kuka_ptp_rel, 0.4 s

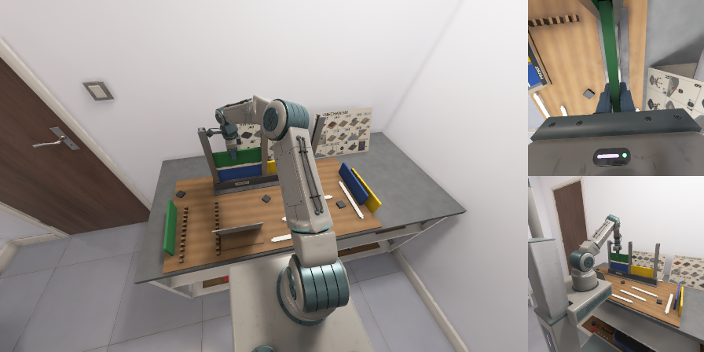R joints 3 52 31 72 -28 63 -59, 671 154 251, 0 -1 -100, 100 0 0, 12. Torso joints 606. Base. Head -11 49. Camera -1 135 854, 64 -13 -76, -20 -98 0

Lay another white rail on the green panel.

PTP_REL {A1 0.01, A2 -0.13, A3 0.04, A4 -0.03, A5 0.05, A6 0.14, A7 -0.02}
GRIP(27.7)
